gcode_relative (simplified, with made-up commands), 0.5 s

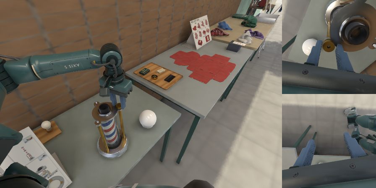R 330 -310 431, -1 0 -100, -100 9 1, 64. L 427 259 281, 0 0 -100, 5 100 0, 32. Base. Head 22 41. Camera 107 32 670, 70 28 -66, 38 -93 0

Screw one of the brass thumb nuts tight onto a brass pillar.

T2 G91 G1 X-0.3 Y0.3 Z-1.2 A-0.1 B0.0 C-1.5 S21.7
